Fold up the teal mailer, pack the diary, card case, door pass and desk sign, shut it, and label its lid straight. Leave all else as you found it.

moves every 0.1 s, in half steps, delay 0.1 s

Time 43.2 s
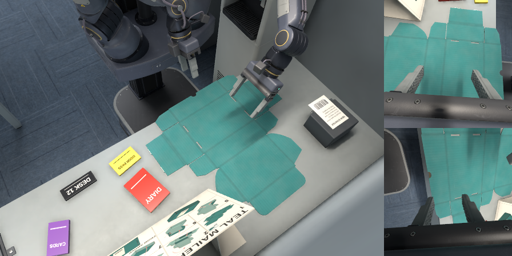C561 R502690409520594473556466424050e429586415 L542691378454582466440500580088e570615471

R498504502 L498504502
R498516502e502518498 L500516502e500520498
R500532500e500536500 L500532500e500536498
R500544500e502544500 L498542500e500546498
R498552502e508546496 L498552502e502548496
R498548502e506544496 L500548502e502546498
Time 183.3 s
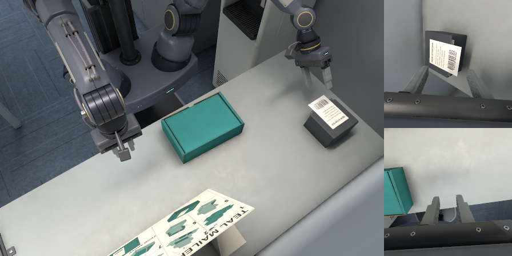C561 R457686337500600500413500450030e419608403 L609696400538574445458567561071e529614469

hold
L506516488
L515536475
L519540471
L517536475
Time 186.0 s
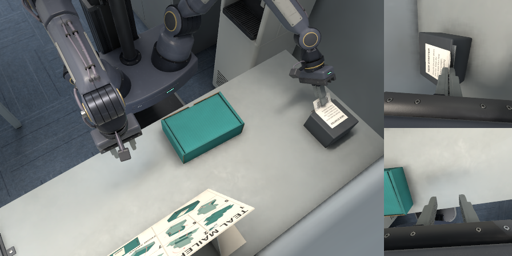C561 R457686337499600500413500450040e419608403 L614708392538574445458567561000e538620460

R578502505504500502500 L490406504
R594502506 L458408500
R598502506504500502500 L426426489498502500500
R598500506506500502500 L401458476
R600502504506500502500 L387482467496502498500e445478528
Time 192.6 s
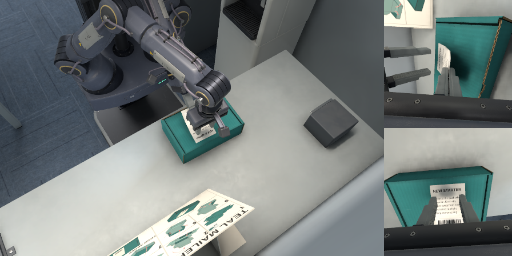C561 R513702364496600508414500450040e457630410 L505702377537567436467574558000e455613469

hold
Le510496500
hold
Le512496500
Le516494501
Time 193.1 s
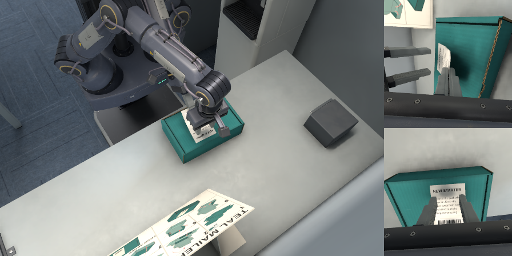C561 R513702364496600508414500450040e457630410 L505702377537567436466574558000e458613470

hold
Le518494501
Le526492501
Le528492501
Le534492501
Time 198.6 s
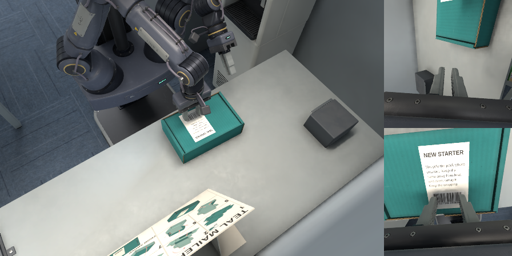C561 R503710381500600500414500450040e447620426 L537693411537567436467574558012e524624520

hold
R498498500
hold
R496498500 L496498500
R496498500 L494498500
hold
R498498500 L498498500
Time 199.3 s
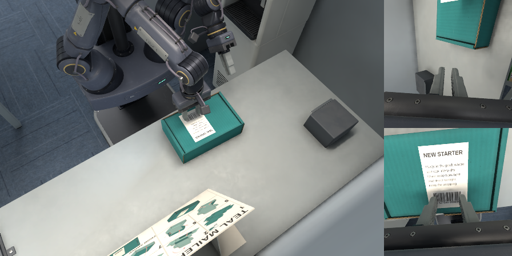C561 R503710381500600500414500450040e447619426 L536693410537567436467574558012e524624520

hold
R498498500500500500460
hold
hold
hold
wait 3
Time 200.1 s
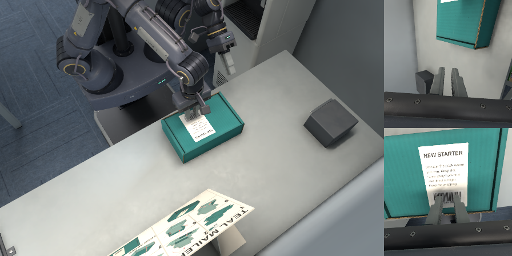C561 R503710381500600500414500450013e447619426 L536692410537567436467574558012e523624520

hold
hold
R498504500
R498510500
R498514500
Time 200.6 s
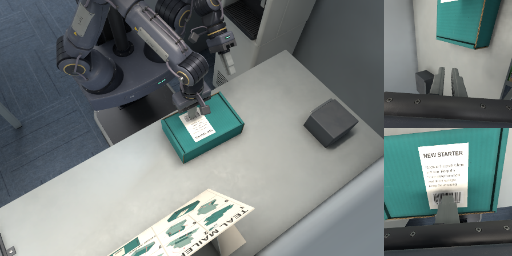C561 R503710381500600500414500450000e447620426 L536692410537567436467574558012e523624520

R498512500
R498500500
R500490496
R509486480e510508494
R518486463
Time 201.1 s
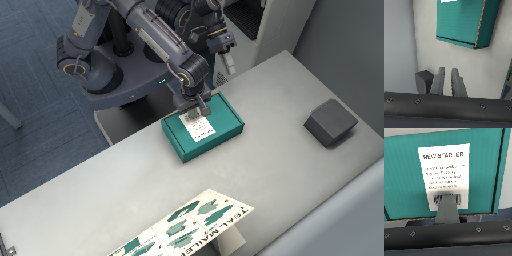C561 R503710380500600500414500450000e448620425 L536693410537567436467574558012e523624520

R520498463
R513510475
R507512486
R500512494
R500500498
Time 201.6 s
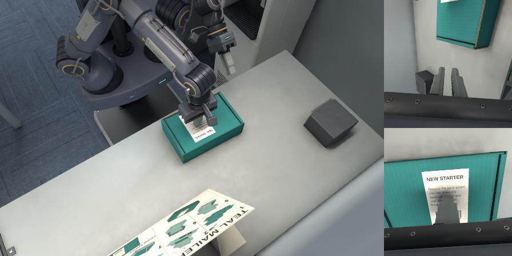C561 R507711373500600500414500450000e453624421 L536692410537567436467574558012e524624520

R502492494
R509486480
R518484463
R520496463
R513510475
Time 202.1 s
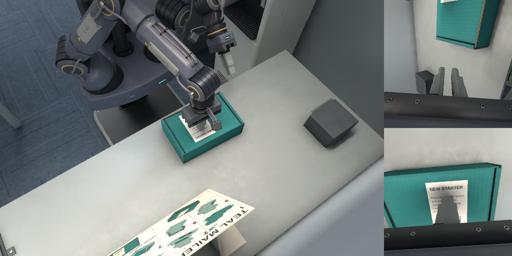C561 R511709367500600500414500450000e454626418 L536692410537567436467574558012e524624520

R506514488
R502512496
R500500500
R498488500
R498484500
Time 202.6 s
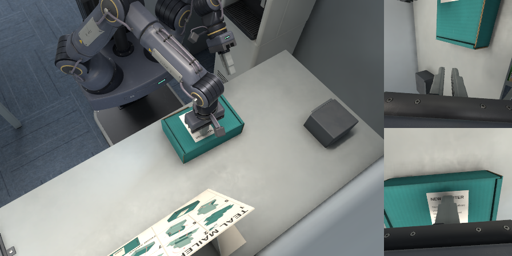C561 R512711364500600500414500450000e457628415 L536693410537567436467574558012e524624520

hold
hold
hold
R478460499500500500540 L504490500503472516540
R456424496500500500540e462466510 L508484502507442534540
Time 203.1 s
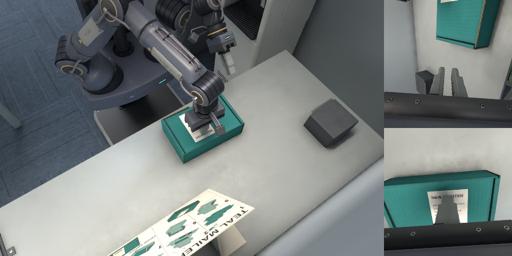C561 R512708364500600500414500450000e456628415 L537692411538568437463573557012e524624520

R428428487500498500540e446458510 L506482502510434538540
R409450480500496500540e436456503 L508482502510432540540
R399462476500496500540e430458499 L506482502508434540535
R397466474500496500540e428464497 L504480502508434538500
R395466474500496500540e426468497 L504480502508432538500
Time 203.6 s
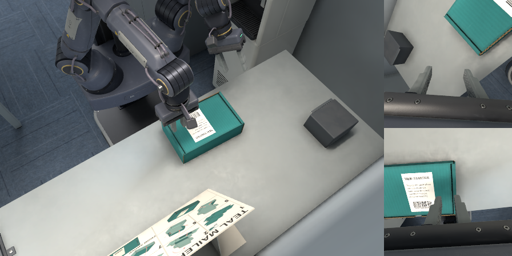C561 R490693360500600500415500447029e441617416 L539688411538587469414546522065e512613505

R395466474500498502534 L502480502508432540500
R397466476500498502500 L502480502508434540500
R395464474500496502500 L500480500508434540500
R395464476500496500500 L498480498508434540500
R405468478 L498480498509440536500
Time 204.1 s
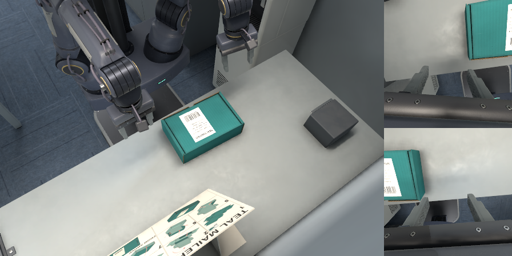C561 R461683352500600500417500445070e419609415 L540682411513599495407511464070e499607485

R442482488500498502500 L498486500505464522500
hold
R500498502
R500498500 L500500502
hold
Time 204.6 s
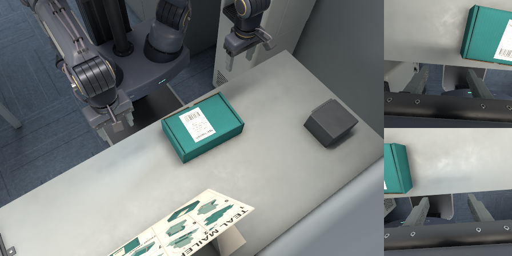C561 R451680350500600500417500444070e409608414 L540680411500600500417500444070e498608475

hold
hold
hold
hold
hold
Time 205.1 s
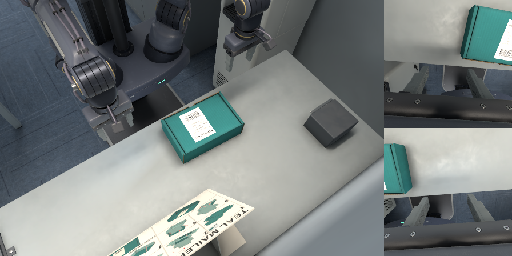C561 R451680350500600500417500444070e409608414 L540680410500600500417500444070e498608475

hold
hold
hold
hold
hold
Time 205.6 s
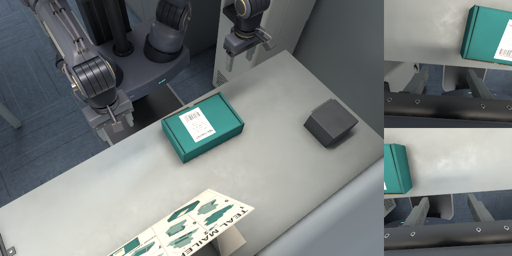C561 R451680350500600500417500444070e409608414 L540680410500600500417500444070e498608475

done
